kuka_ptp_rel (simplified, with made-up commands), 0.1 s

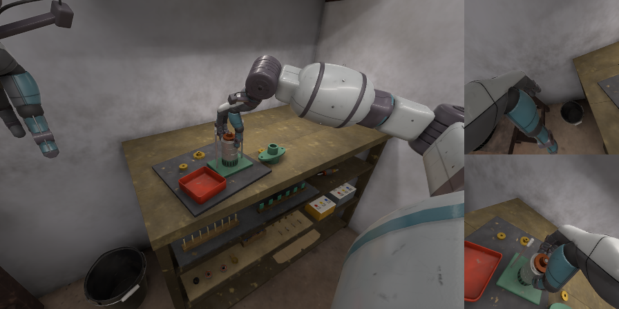R joints -7 83 55 120 66 -73 41, 621 -558 126, 2 -1 -100, 96 -28 2, 50, tips 21 21 153, 34 93 155, 8 90 154. L joints 141 20 -80 103 70 -96 81, 721 -110 283, 0 0 -100, -100 0 0, 119, tips 22 14 152, 30 -130 154, 6 -130 154. Torso joints 278. Camera 233 -71 449, 52 -67 -53, -79 -61 0

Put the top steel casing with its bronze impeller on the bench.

R: PTP_REL {A1 0.37, A2 0.09, A3 0.32, A4 -0.04, A5 0.38, A6 -0.55, A7 -0.19}
R: GRIP(35.2)
L: PTP_REL {A1 0.02, A2 0.04, A3 0.02, A4 0.08, A5 0.01, A6 -0.02, A7 0.03}
